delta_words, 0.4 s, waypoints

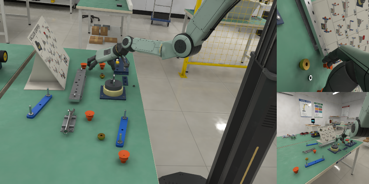R -146 591 1322, -14 81 57, -98 -5 -17, 115, tips 19 -13 148, 31 125 149, 8 125 149, -13 48 79. Base. Camera 1432, 6 48 87, 99 -11 0

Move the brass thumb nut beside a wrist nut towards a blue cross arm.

R right 7 up 9 near 18 tipnear 16 cw 14 tipright 1 close 31t500519501i500483501m500482500r500500500
